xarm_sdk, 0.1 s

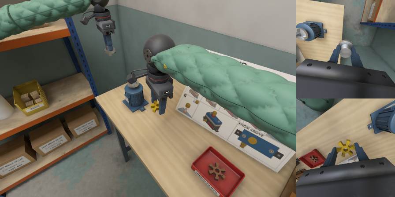R 589 228 144, 0 0 -100, 14 99 0, 54. L 560 619 236, 0 0 -100, 0 100 0, 33. Camera 378 -70 520, 36 63 -68, 86 -51 -2
right.set_servo_cartesian([588.9, 227.6, 144.4, -179.8, 0.1, 172.0])
right.set_gripper_position(416)
left.set_servo_cartesian([559.5, 619.4, 235.8, 180.0, 0.0, 179.9])
left.set_gripper_position(252)

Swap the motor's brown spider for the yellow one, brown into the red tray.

right.set_servo_cartesian([586.5, 274.0, 172.7, -179.7, 0.0, 179.0])
right.set_gripper_position(370)
left.set_servo_cartesian([559.4, 618.8, 236.7, 180.0, 0.0, 179.9])
left.set_gripper_position(0)
